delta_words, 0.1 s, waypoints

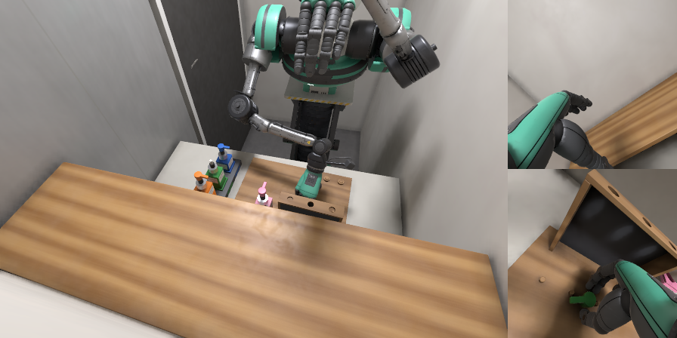R 145 824 478, 0 100 1, -46 1 -89, 33, tips 15 23 124, 24 71 126, 7 71 125, -10 40 66, -22 39 60. L 71 230 394, -14 87 -48, 24 50 83, 96, tips 15 12 123, 21 -106 124, 4 -106 125, -13 -107 122, -28 -104 102. Base. Camera 855, -6 78 62, 100 8 0

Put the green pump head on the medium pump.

R up 1 tipaway 0 close 1t500501500i500498500m500499500r500500500l500500500 L right 0 tipaway 0 B500500499
